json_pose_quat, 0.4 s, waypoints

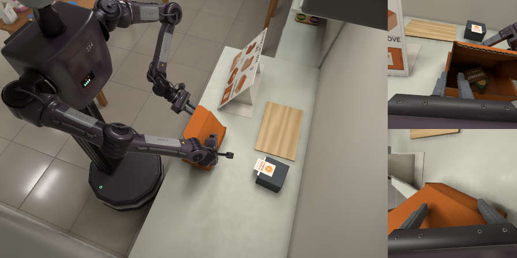R 613 85 898, 0 64 -77, 34 -72 -60, 104. L 468 201 944, 85 2 -53, 6 -100 6, 22. Base. Camera 754 -470 1996, -21 47 -86, 92 40 -1
{"right": {"position": [0.613, 0.085, 0.898], "rotation": [0.336, -0.926, -0.161, -0.060], "gripper": 0.104}, "left": {"position": [0.468, 0.201, 0.944], "rotation": [0.012, 0.875, 0.039, 0.482], "gripper": 0.022}, "base": [0.000, 0.000, 0.000]}

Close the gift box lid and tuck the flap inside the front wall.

{"right": {"position": [0.613, 0.086, 0.898], "rotation": [0.335, -0.925, -0.166, -0.060]}, "left": {"position": [0.443, 0.158, 0.964], "rotation": [0.019, 0.919, -0.008, 0.395], "gripper": 0.000}}
